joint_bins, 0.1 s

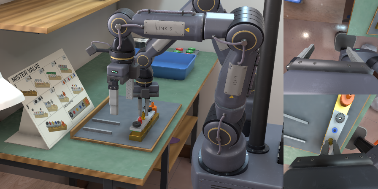R joints -47 39 -41 110 7 43 72, 417 -119 895, 0 0 -100, -91 -42 0, 13. L joints -4 -7 -12 95 -21 90 -8, 326 362 1135, 0 0 -100, 0 -100 0, 110. Torso joints 494. Base. Camera -96 1501 1630, 29 -89 -36, -95 -31 2

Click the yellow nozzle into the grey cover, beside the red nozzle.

129 130 129 128 129 126 127 1 128 128 128 128 128 128 128 255 128 128 128 128
